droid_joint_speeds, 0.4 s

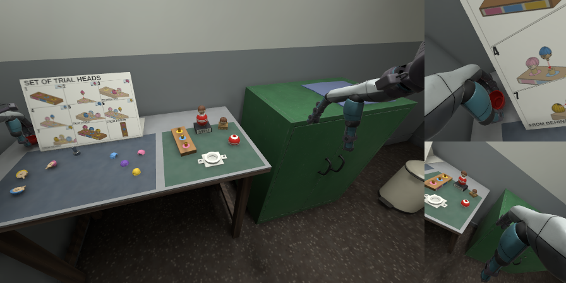R joints 51 111 -13 128 84 -50 42, 593 -440 199, 0 0 -100, 100 0 0, 119, tips 21 -14 152, 30 130 154, 6 130 155. L joints 104 39 -29 36 40 -64 2, 991 672 36, 0 0 -100, -94 -33 0, 48, tips 22 -24 153, 34 -92 154, 9 -91 154. Torso joints 291. Base. Camera 260 -17 473, 78 -15 -61, -19 -98 0

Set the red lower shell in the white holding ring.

[0.00, 0.00, 0.00, 0.00, 0.00, 0.00, 0.00, 0.00, 0.000, 0.000, 0.000, 0.000, 0.000, 0.000, 0.000, 0.000, 0.000, 0.17, 0.07, -0.09, 0.17, 0.03, -0.26, 0.08, 0.73, 0.000, 0.000, 0.000, 0.000, 0.000, 0.000, 0.000, 0.000, 0.000, -0.001, 0.000, 0.000, 0.000]
